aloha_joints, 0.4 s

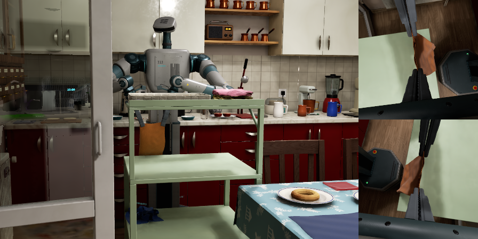R joints 43 50 -46 118 -101 90 -36, 511 -222 997, -1 35 -93, 100 1 -1, 2. L joints 62 12 -72 106 67 -89 -5, 510 -102 998, 0 -31 -95, -100 0 0, 2. Torso joints 839. Base. Camera 2793 -467 1301, -97 20 -12, 20 98 1
[1.076, 0.218, -1.261, 1.843, 1.166, -1.550, -0.084, 0.02, 0.756, 0.876, -0.798, 2.055, -1.755, 1.571, -0.623, 0.02, 0.839, 0.000, 0.000, 0.000]

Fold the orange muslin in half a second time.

[1.065, 0.221, -1.303, 1.752, 1.028, -1.455, -0.188, 0.00, 0.726, 0.840, -0.812, 1.961, -1.898, 1.452, -0.731, 0.00, 0.839, 0.000, 0.000, 0.000]
